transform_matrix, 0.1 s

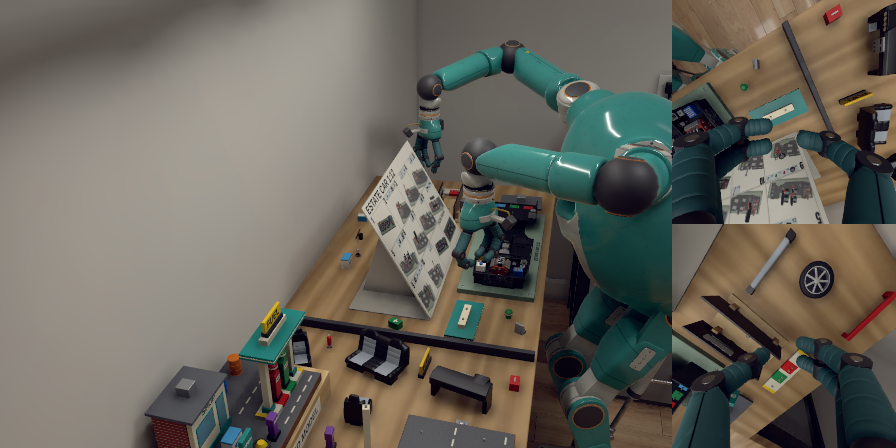R 449 -363 923, -1 0 -100, 51 -86 -1, 28, tips 0 -24 145, 12 21 146, -12 21 146. L 387 290 972, -1 0 -100, 71 70 -1, 23, tips 0 21 129, 12 -19 131, -12 -19 131. Base. Camera 551 1495 1688, 9 -89 -46, -100 -7 -6
right matrix: 0.858 0.514 -0.006 0.449 0.514 -0.858 0.004 -0.363 -0.003 -0.007 -1.000 0.923; gripper: 0.028; thumb: 0.000 -0.024 0.145; index: 0.012 0.021 0.146; middle: -0.012 0.021 0.146
left matrix: -0.705 0.709 -0.010 0.387 0.710 0.705 0.000 0.290 0.007 -0.007 -1.000 0.972; gripper: 0.023; thumb: 0.000 0.021 0.129; index: 0.012 -0.019 0.131; middle: -0.012 -0.019 0.131
base: 0.000 0.000 0.000

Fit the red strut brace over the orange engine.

right matrix: 0.965 0.262 -0.005 0.486 0.262 -0.965 0.003 -0.415 -0.004 -0.004 -1.000 0.921; gripper: 0.030; thumb: 0.000 -0.024 0.146; index: 0.012 0.023 0.147; middle: -0.012 0.023 0.147
left matrix: -0.705 0.709 -0.011 0.387 0.709 0.705 0.000 0.290 0.008 -0.008 -1.000 0.972
